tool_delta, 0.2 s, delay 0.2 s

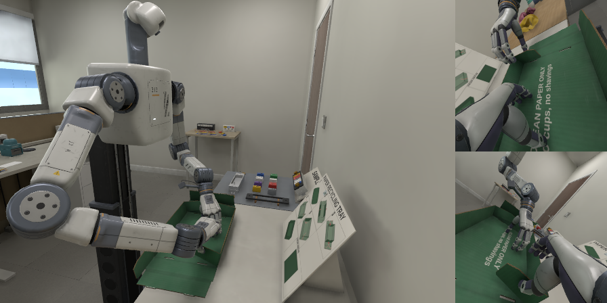R -60 513 708, 14 89 43, 27 -45 85, 61, tips 14 9 124, 21 84 126, 4 84 125, -12 85 122, -26 83 111. L -72 572 874, 1 100 -1, -36 1 93, 90, tips 15 4 124, 21 -96 126, 3 -105 125, -13 -97 122, -27 -95 107. Base. Camera 588, 1 26 97, 100 -3 0

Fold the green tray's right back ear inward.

R472557510500498504499t502501500i500500500m500500500r500500500l499503499 L500504514498501500476t501482502i499508501m501511501r500501500l499498499 B500500500
